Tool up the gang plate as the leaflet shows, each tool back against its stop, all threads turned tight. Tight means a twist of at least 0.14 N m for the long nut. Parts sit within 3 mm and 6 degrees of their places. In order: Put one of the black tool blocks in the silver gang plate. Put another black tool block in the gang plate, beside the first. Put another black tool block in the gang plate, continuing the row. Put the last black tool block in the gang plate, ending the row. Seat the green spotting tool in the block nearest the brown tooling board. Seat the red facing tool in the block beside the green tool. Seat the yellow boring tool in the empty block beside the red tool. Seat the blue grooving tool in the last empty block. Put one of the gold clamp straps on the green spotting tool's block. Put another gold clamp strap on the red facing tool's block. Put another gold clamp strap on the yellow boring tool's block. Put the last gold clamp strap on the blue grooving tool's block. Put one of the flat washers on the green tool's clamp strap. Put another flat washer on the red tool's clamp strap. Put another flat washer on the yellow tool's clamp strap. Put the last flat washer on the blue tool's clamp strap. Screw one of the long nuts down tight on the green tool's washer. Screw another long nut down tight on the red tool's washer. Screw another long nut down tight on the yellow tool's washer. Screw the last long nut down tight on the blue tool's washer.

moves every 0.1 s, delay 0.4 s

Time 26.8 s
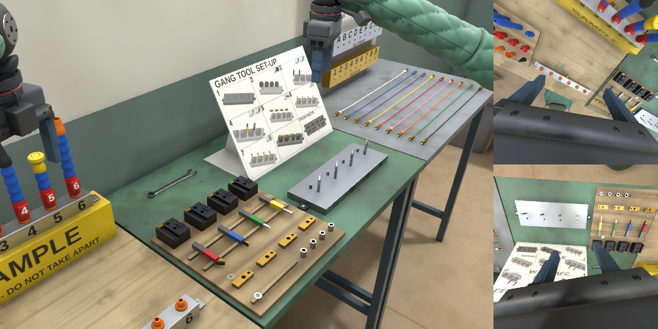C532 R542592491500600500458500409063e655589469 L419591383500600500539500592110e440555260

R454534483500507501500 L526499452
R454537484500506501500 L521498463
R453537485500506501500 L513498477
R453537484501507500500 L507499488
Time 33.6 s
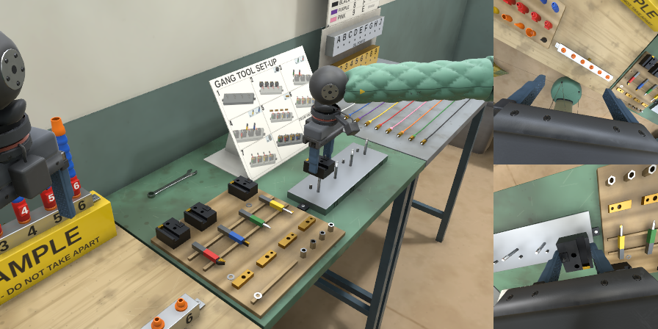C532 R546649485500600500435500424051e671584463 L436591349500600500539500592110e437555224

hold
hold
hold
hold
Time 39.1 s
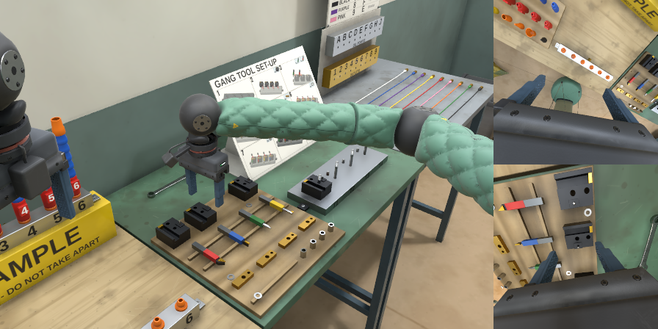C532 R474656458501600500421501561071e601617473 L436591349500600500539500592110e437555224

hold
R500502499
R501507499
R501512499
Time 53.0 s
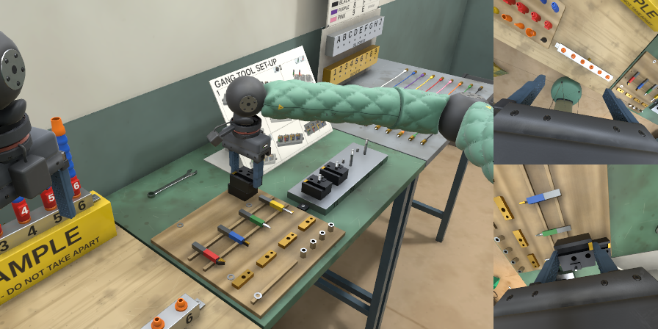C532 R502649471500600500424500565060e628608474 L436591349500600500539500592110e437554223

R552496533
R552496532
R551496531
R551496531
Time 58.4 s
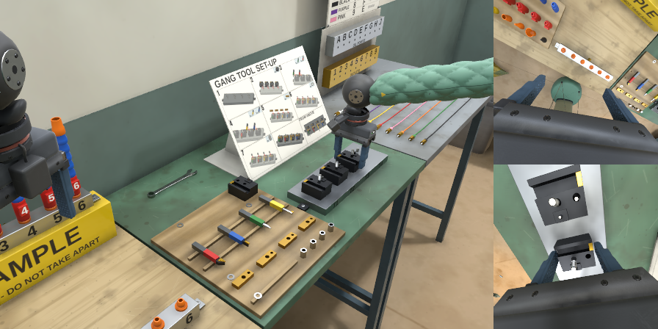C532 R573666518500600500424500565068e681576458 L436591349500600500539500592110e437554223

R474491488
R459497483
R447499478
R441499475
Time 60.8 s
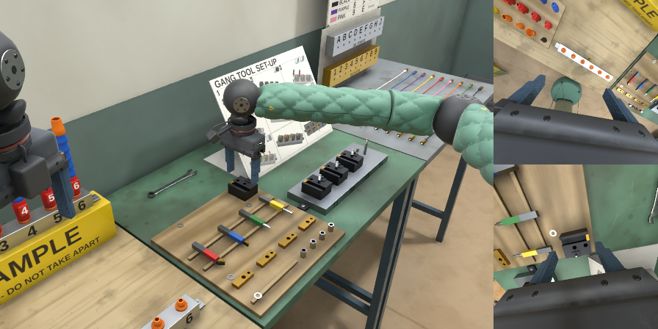C532 R497658487500600500424500565072e623610474 L436591349500600500539500592110e437554223

R501516499
R500514499
R500509499
R501505498
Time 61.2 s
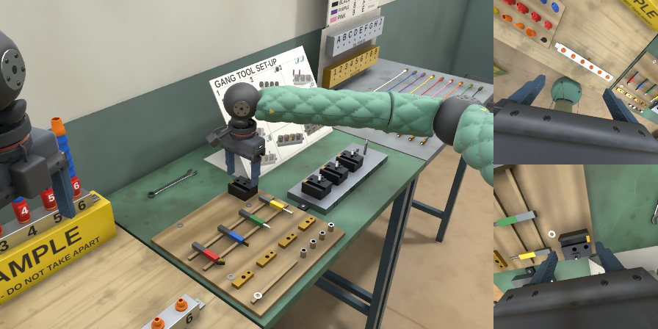C532 R497661487500600500424500565072e624611474 L436591349500600500539500592110e437554223

hold
hold
R500498499500500500479
hold
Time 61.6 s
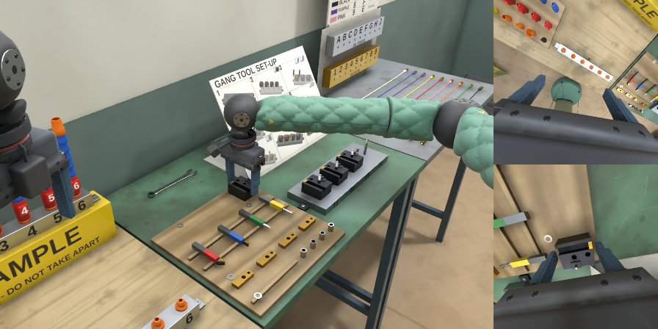C532 R497668487500600500424500565072e624613474 L436591349500600500539500592110e437554223

hold
hold
hold
hold
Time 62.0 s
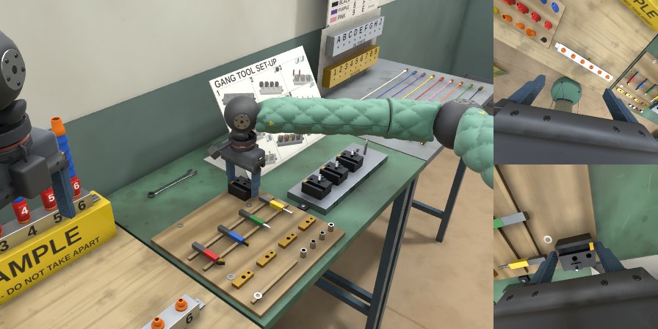C532 R497668487500600500424500565072e624613474 L436591349500600500539500592110e437554223

R501493499
R502486499
R504471500
R508458503
R520453509
R534460516
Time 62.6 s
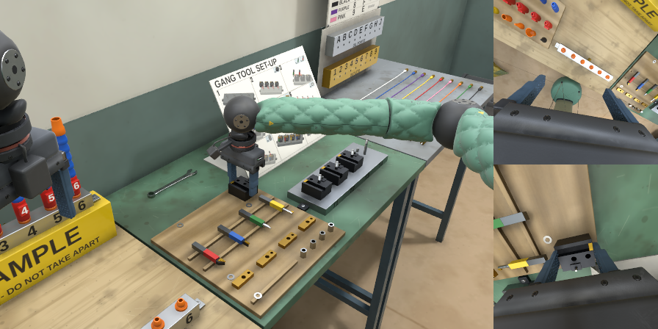C532 R497668487501600500424501565060e624613474 L436591349500600500539500592110e437554223

R546475522
R553488527
R555495528
R555496527
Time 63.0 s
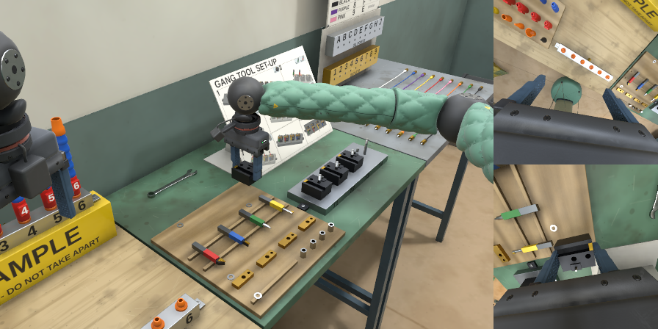C532 R501655489500600500424500565060e627608474 L436591349500600500539500592110e437554223

R555496526
R555495527
R556495527
R556496528
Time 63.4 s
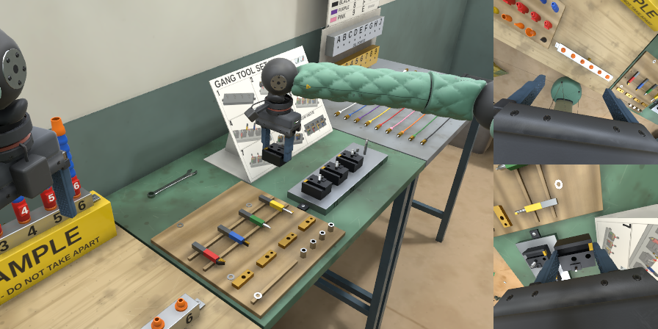C532 R522649500500600500424500565060e646599472 L436591349500600500539500592110e437554223

R555496527
R556496528e524484488
R556495528e524487487
R554496526
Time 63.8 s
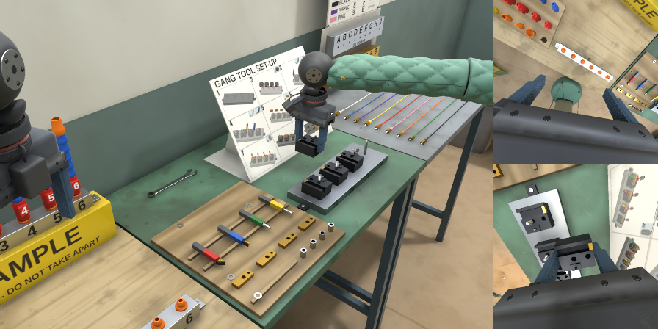C532 R546649512500600500424500565060e665588466 L436591349500600500539500592110e437554223

R547496523
R540497519
R526496512
R514496505
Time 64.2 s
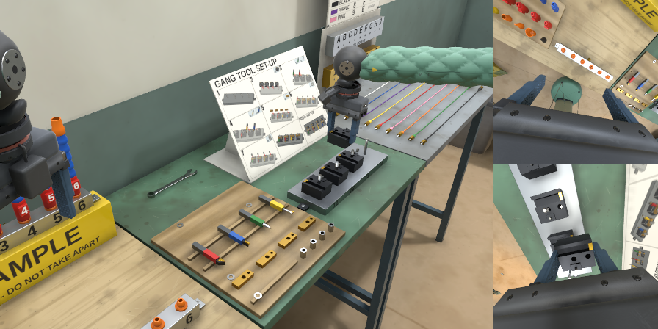C532 R569649524500600500424500565060e678579459 L436591349500600500539500592110e437554223

R505497501
hold
hold
hold
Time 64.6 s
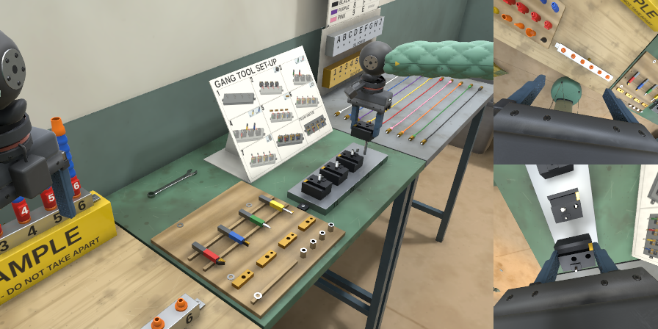C532 R586649533500600500424500565060e685574455 L436591349500600500539500592110e437555223

R501498499
R501501499501500500500
R500502499
R500501499
R501502499
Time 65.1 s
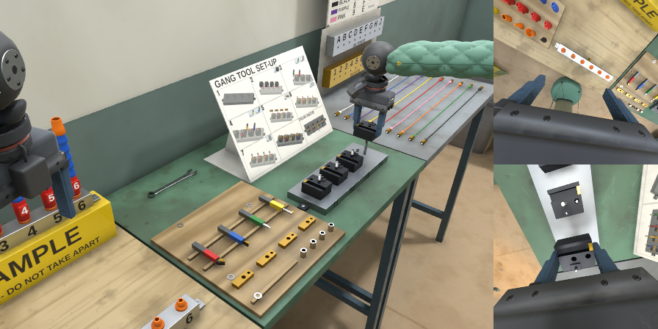C532 R587650534500600500424500565060e685573454 L436591349500600500539500592110e437554223

R501504498
R500509498
R500513498
R501514499
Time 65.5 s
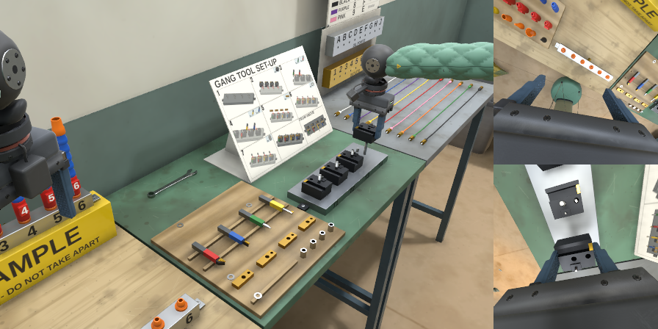C532 R587652534500600500424500565060e685573455 L436591349500600500539500592110e437554223

R501514499
R500510498
R501506498
R501504498
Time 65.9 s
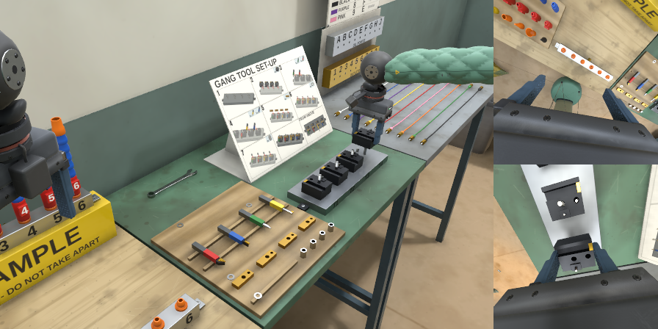C532 R587657534500600500424500565060e684574455 L436591349500600500539500592110e437554223

R501504499
R501503499
R501500499
hold
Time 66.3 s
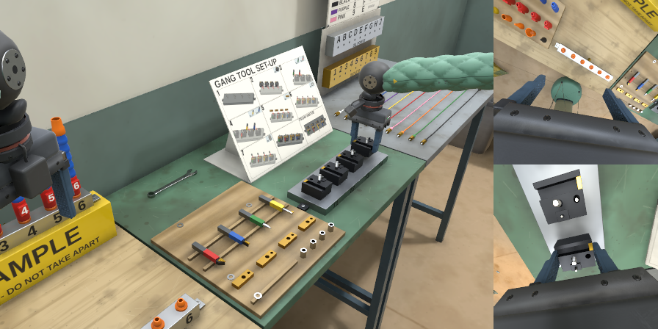C532 R587663534500600500424500565060e683574456 L436591349500600500539500592110e437554223

hold
R500499498501500500510
R500499498500500500508
hold
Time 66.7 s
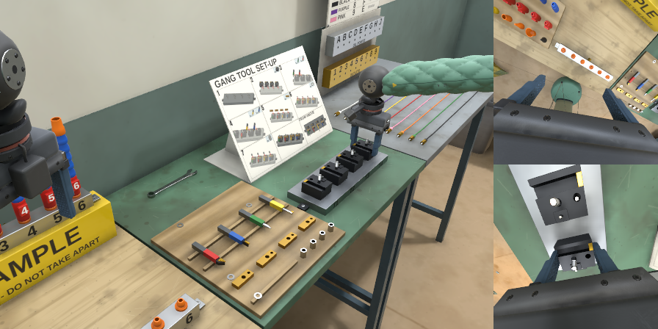C532 R587666534500600500424500565060e682575456 L436591349500600500539500592110e437554223

hold
hold
R501498499
hold
hold
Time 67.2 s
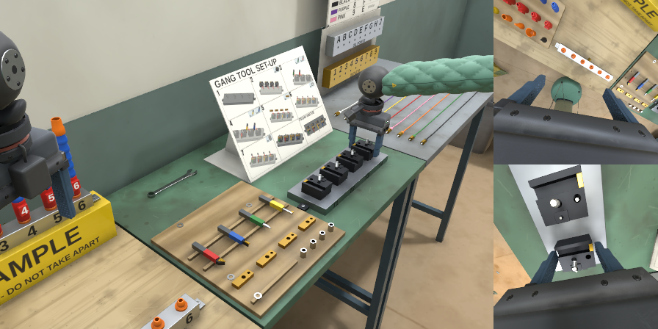C532 R587666534500600500424500565068e682575457 L436591349500600500539500592110e437554223

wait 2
R501493499
R501486499e498507502
R501474499
R500467498
R498470496501499500500
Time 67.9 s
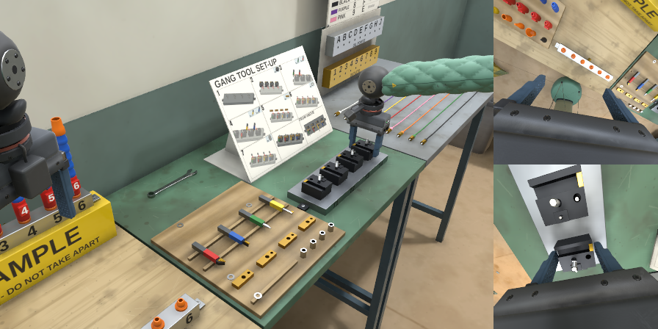C532 R587666534501600500424500565068e682575456 L436591349500600500539500592110e437554223

R494478492500496500500
R485489484500491500500
R476496474500486500460
R466498463500481500460
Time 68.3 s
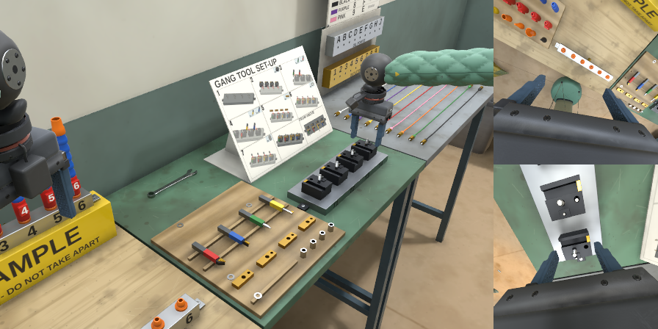C532 R587656534500600500424500565068e684574455 L436591349500600500539500592110e437554223

R461498458500477500460
R459498454500476500469
R458498453499475500500e481520513
R458498454499475500500
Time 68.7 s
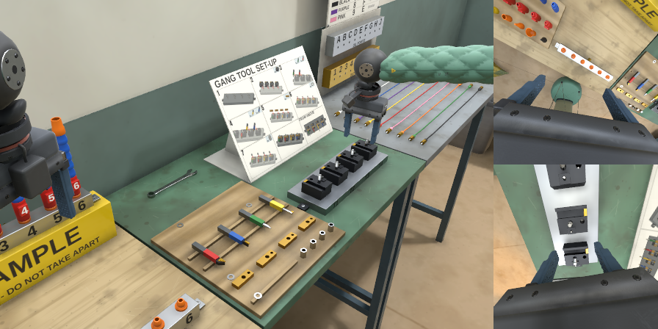C532 R579652526500600501415500552065e684574455 L436591349500600500539500592110e437554223

R457498455499475501500
R458499454500476500500
R459498455500476500500
R457497453500475500500
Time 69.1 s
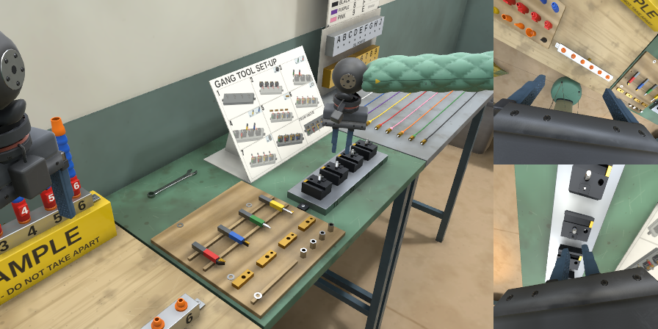C532 R562652507500600500402500519024e679578459 L436591349500600500539500592110e437554223

R459498455499476500500
R459498454499476500500
R459499455500476501500
R458501455500476501500
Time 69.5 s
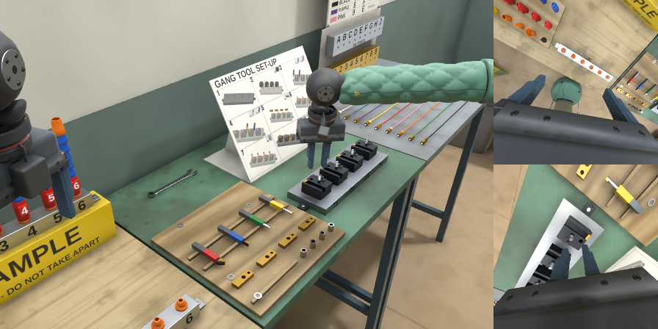C532 R543652488500600501402500482024e669585464 L436591349500600500539500592110e437554224

R458504454500476500500
R464512460500479500500
R470518466500482500500e458524505
R481516477500488500500e470517503
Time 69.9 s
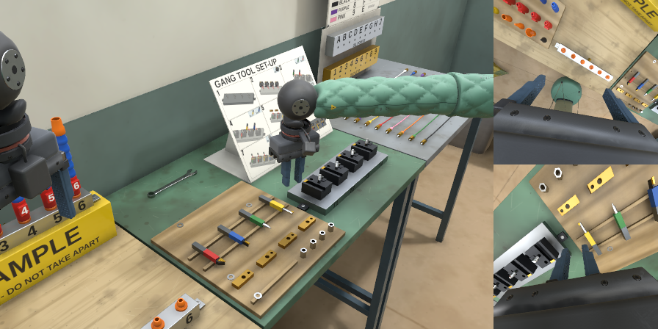C532 R525652469500600500414500449024e654595470 L436591349500600500539500592110e437554224

R490509487500494500500e482510502
hold
hold
hold
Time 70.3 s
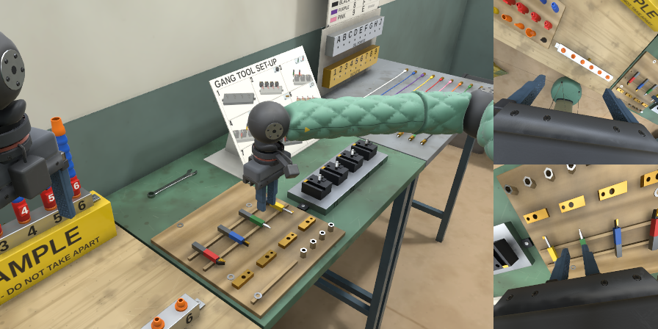C532 R510659454500600500433500426024e637606473 L436591349500600500539500592110e437554224

hold
R500505499
R500512499
R501516499
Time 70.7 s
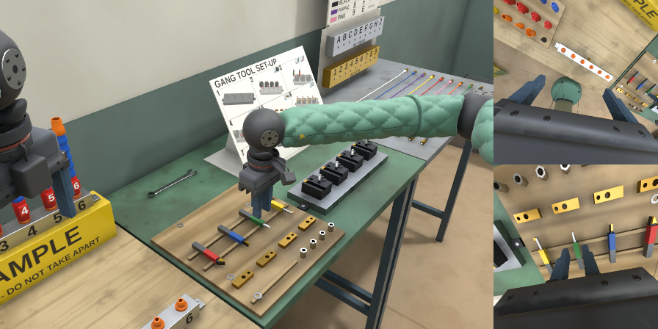C532 R509660452500600500435500424024e634607473 L436591349500600500539500592110e437554224

R501515499
R501511499
R501506499
R500502499
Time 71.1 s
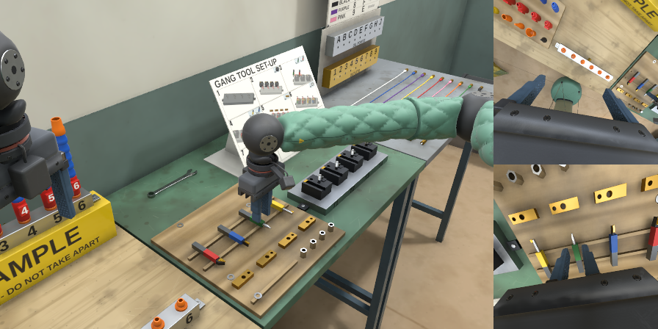C532 R509664452500600500435500424024e633608473 L436591349500600500539500592110e437554224

hold
hold
R501497499500500501483
hold
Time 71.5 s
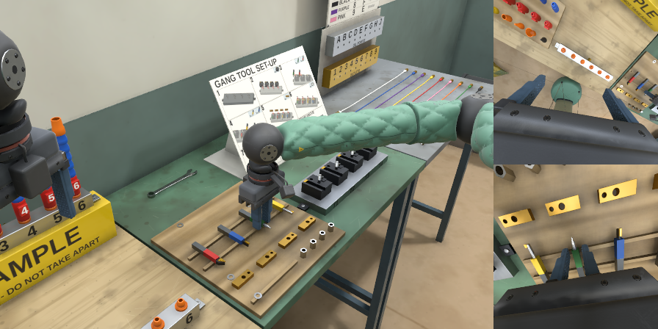C532 R509669452500600500435500424024e633609473 L436591349500600500539500592110e437554224

hold
hold
hold
hold
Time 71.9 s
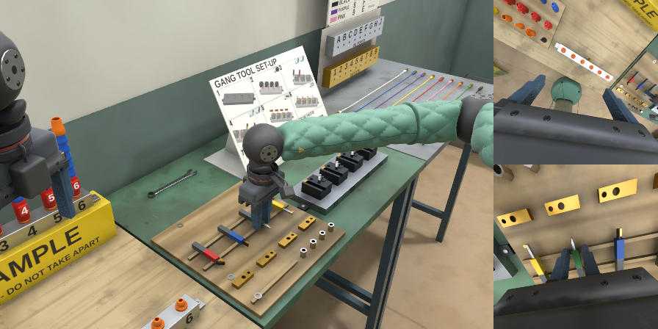C532 R509669452500600500435500424024e634609473 L436591349500600500539500592110e437554224

R500494498
R501488499
R503475500
R507464502
R518463507
R529468514501500501500
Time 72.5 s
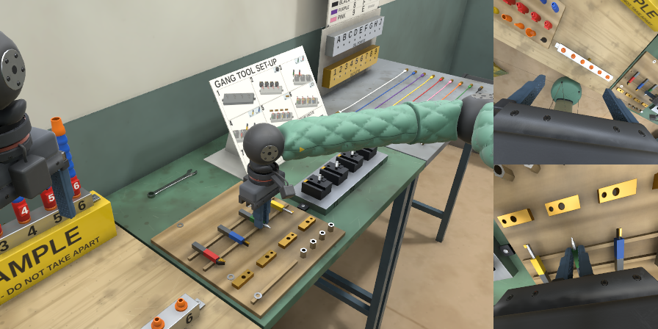C532 R509668452500600500435500424011e634609473 L436591349500600500539500592110e437554224

R541480521
R549490525502500501500
R552497526502500502500
R551498527
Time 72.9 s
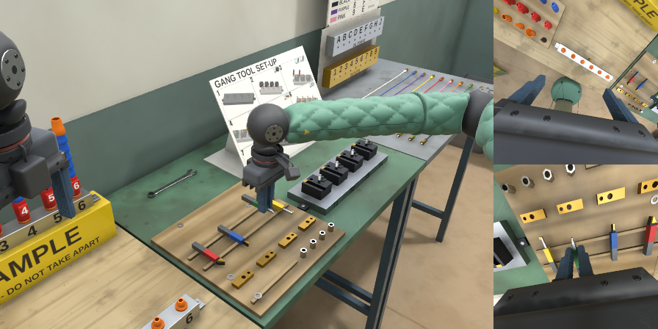C532 R512656454499600500435500424011e638605473 L436591349500600500539500592110e437554224

R550498526501500502500
R544498522502500502500
R534499517
R522501511
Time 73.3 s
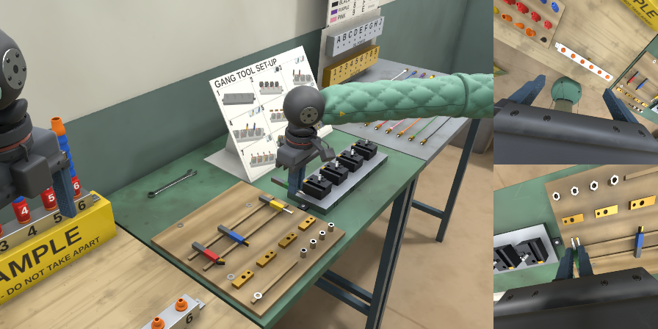C532 R531652464497600502435500424011e660592468 L436591349500600500539500592110e437554224

R511507505
R504513501
R501511499
R501506499
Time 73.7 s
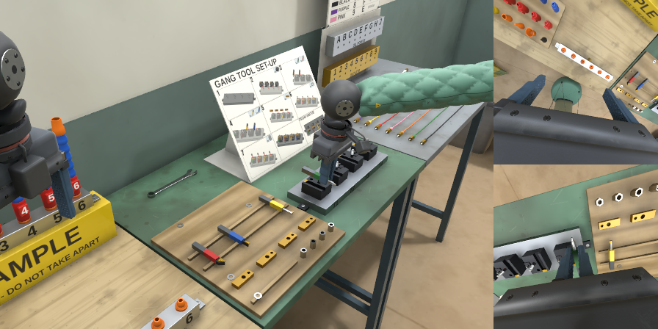C532 R549652474495600504435500424011e677579460 L436591349500600500539500592110e437554223

R501501498
hold
hold
hold
